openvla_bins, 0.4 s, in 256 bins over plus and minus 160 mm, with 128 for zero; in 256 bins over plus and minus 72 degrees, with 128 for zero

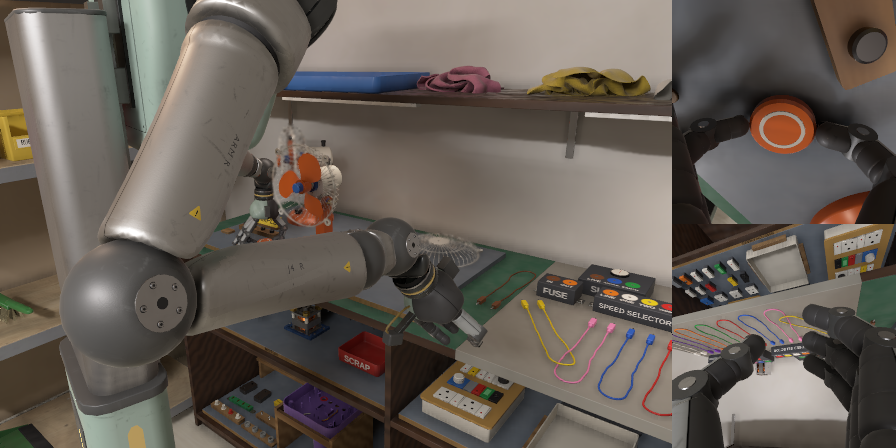R 199 170 815, 55 60 58, -56 -24 79, 29, tips 0 -24 145, 23 23 147, 0 22 147, -23 23 147. L -225 60 1645, -2 96 29, 95 -8 32, 49, tips 0 33 129, 23 -92 138, 0 -34 133, -23 -90 139. Base. Camera 1369, -2 -95 -31

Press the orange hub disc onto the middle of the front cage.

128 128 128 128 128 128 60 128 128 128 128 128 128 128 128 128 128 128 128 129 128 127 128 128 128 112 128 128 127 128 122 123 128 130 127 128 126 127 128 128 128
